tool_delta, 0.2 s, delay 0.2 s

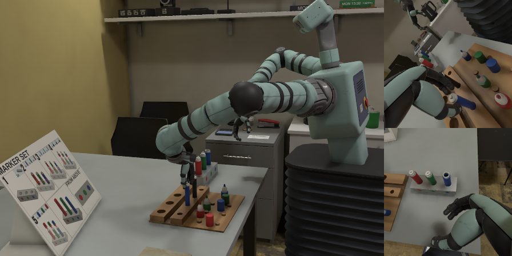R 196 438 1649, 10 64 -76, -64 63 45, 44, tips 13 11 104, 20 68 105, 6 67 105. L -31 507 1302, 0 100 0, -37 0 -93, 28, tips 13 -19 104, 20 -59 105, 6 -59 105. Base. Camera 610, -1 24 97, 100 3 0

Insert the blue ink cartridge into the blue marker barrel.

R500500500500500500499t500501501i500500500m500499501 L500500500500500500490t500495500i500505500m500505500 B500500500
